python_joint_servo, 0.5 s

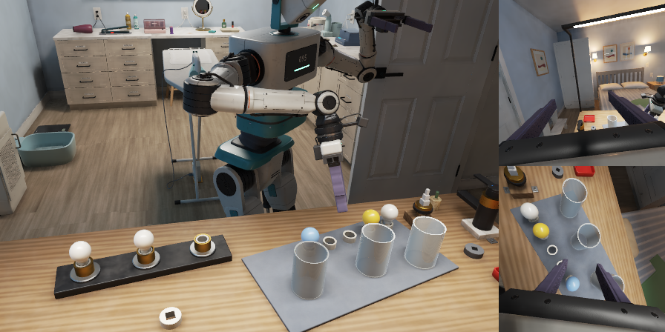R joints 103 69 -105 117 -110 76 26, 492 -349 177, 38 -13 -91, 38 -88 28, 70. L joints 43 54 15 143 -104 75 30, 424 203 535, 84 -53 -7, -53 -85 3, 128. Torso joints 391. Base. Camera 800 -1173 735, -52 71 -48, 80 60 2
right.servo_j([1.795, 1.201, -1.837, 2.046, -1.917, 1.330, 0.448])
right.gripper.move(0.070)
left.servo_j([0.743, 0.949, 0.258, 2.495, -1.815, 1.302, 0.521])
left.gripper.move(0.128)
torso.move(0.391)
base.move(0.000, 0.000, 0.000)

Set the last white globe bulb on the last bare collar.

right.servo_j([1.765, 0.830, -1.820, 1.792, -1.752, 1.267, 0.222])
left.servo_j([0.760, 0.954, 0.248, 2.487, -1.810, 1.303, 0.524])
torso.move(0.387)
